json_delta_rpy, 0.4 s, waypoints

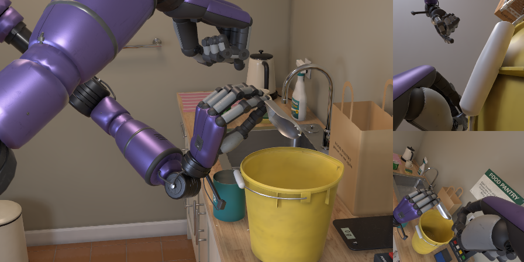R 719 -333 584, 12 9 -99, 81 57 14, 0, tips 57 136 165, 51 193 212, 9 70 112, -17 66 103, -38 66 95. L 904 -16 415, 87 23 43, 30 43 -85, 11, tips 26 -62 217, 37 -99 219, 7 -100 219, -22 -97 213, -49 -99 191. Camera 551 -1501 945, 11 92 -37, 99 -12 -1

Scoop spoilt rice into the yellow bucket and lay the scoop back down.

{"right": {"position": {"x": -0.1, "y": 0.0, "z": 0.1}, "rotation": {"roll": 0.0, "pitch": -0.1, "yaw": 0.1}, "thumb": {"thumb_x": -0.2, "thumb_y": 1.0, "thumb_z": 0.7}, "index": {"index_x": 0.0, "index_y": -0.1, "index_z": 0.0}, "middle": {"middle_x": 0.0, "middle_y": 0.0, "middle_z": -0.2}, "ring": {"ring_x": -0.2, "ring_y": 0.1, "ring_z": 0.0}, "little": {"little_x": 0.5, "little_y": 0.1, "little_z": -0.2}}, "left": {"position": {"x": -0.4, "y": 38.5, "z": -30.5}, "rotation": {"roll": -13.7, "pitch": 9.6, "yaw": -3.8}, "grip": 0.00, "thumb": {"thumb_x": -0.9, "thumb_y": -32.8, "thumb_z": -11.7}, "index": {"index_x": -1.3, "index_y": 17.3, "index_z": -6.9}, "middle": {"middle_x": 0.6, "middle_y": 8.4, "middle_z": -3.4}, "ring": {"ring_x": 1.0, "ring_y": 4.8, "ring_z": -2.3}}}
